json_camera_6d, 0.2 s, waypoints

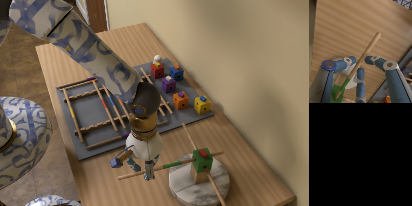R -25 176 806, -1 73 68, -28 -66 70, 23, tips 0 -19 146, 17 10 147, -17 10 146. Base. Camera 807, 0 -73 -68
{"arm": {"position": [-0.025, 0.176, 0.806], "rotation": [-0.961, 0.185, -0.205, -0.276, -0.657, 0.701], "gripper": 0.023, "thumb": [0.000, -0.019, 0.146], "index": [0.017, 0.010, 0.147], "middle": [-0.017, 0.010, 0.146]}, "base": [0.000, 0.000, 0.000]}

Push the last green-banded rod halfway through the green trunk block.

{"arm": {"position": [-0.030, 0.178, 0.806], "rotation": [-0.961, 0.185, -0.205, -0.276, -0.657, 0.701], "gripper": 0.023, "thumb": [0.000, -0.019, 0.146], "index": [0.016, 0.010, 0.146], "middle": [-0.017, 0.010, 0.146]}, "base": [0.000, 0.000, 0.000]}
